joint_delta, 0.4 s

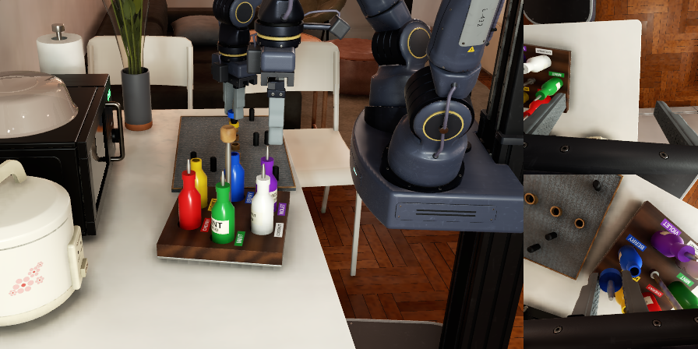R joints -30 38 -5 98 -18 55 0, 443 -38 963, 0 0 -100, -61 80 0, 26. L joints 0 -2 -16 99 -20 78 -12, 349 383 1110, 0 0 -100, 0 100 0, 110. Torso joints 529. Base. Camera 348 1308 1474, 2 -90 -44, -100 -3 2

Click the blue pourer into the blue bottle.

R465570507476503465551474 B500500500
